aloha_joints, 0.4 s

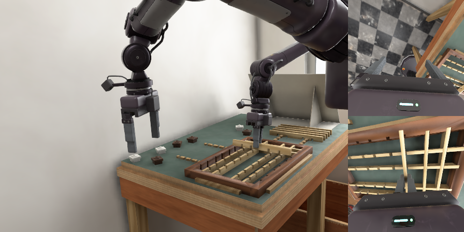R joints 90 46 -112 107 -59 -1 -30, 437 -146 79, 0 19 -98, -1 -98 -19, 7. L joints 135 57 -142 99 -74 21 143, 476 373 236, 0 0 -100, 31 -95 0, 110. Torso joints 772. Base. Camera -97 867 462, 67 -71 -22, -74 -67 -8
[2.353, 0.988, -2.484, 1.731, -1.288, 0.360, 2.493, 1.00, 1.572, 0.795, -1.960, 1.864, -1.030, -0.015, -0.524, 0.06, 0.772, 0.000, 0.000, 0.000]

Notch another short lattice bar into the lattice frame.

[2.353, 0.987, -2.484, 1.731, -1.287, 0.360, 2.493, 1.00, 1.563, 0.795, -1.964, 1.856, -1.022, -0.019, -0.534, 0.00, 0.772, 0.000, 0.000, 0.000]
